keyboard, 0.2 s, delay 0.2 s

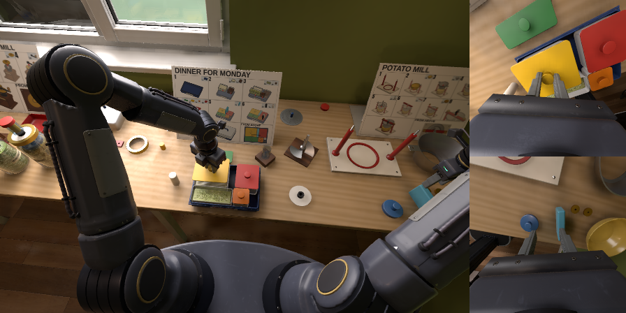R 634 647 319, 0 100 0, 98 0 20, 46. L -86 696 404, 1 100 0, 82 0 -58, 23. Base. Head 5 57. Camera 798, 0 84 54, 100 0 0

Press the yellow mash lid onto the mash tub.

L> d1 f6 s1 x23
